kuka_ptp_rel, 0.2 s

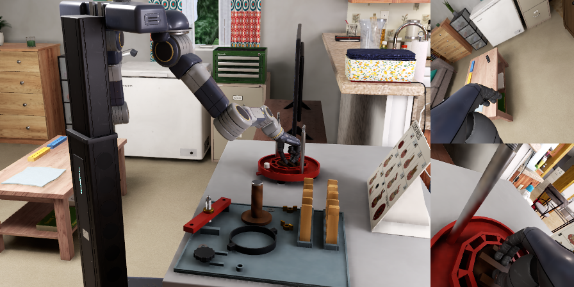R joints 65 45 -100 80 9 -48 60, 548 -309 56, 9 -3 -100, 95 -31 10, 13, tips 15 34 124, 24 62 125, 6 60 124, -10 43 56, -22 42 51. L joints 45 9 17 134 0 -111 -1, 238 450 255, 0 -9 -100, -48 -87 8, 96, tips 15 12 123, 21 -106 124, 4 -106 125, -13 -107 122, -28 -104 102. Torso joints 698. Base. Camera -802 -1464 715, 61 72 -32, 76 -65 -1

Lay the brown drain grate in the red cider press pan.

R: PTP_REL {A1 0.17, A2 0.44, A3 0.19, A4 0.89, A5 0.58, A6 -0.76, A7 -0.34}
R: GRIP(18.7)
R: SET_thumb({thumb_x 0.0, thumb_y -1.2, thumb_z -0.3})
